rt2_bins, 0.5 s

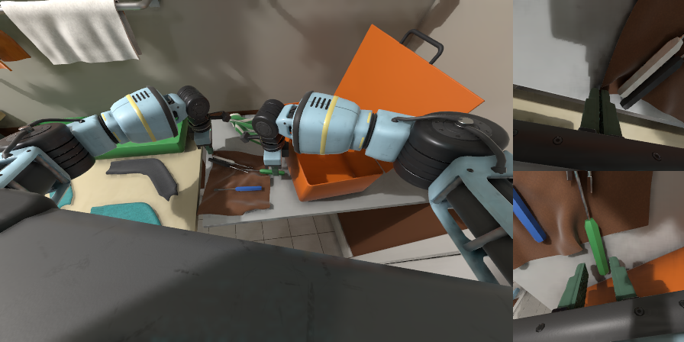R 510 -2 822, 1 -16 -99, 100 6 0, 30. L 567 255 800, 1 0 -100, -95 -31 -1, 2. Base. Head 9 57. Camera 178 11 1308, 53 9 -84, 16 -99 0

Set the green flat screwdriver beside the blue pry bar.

0 129 128 115 128 128 130 185 128 128 128 128 128 128 255 128 128 128 128 128
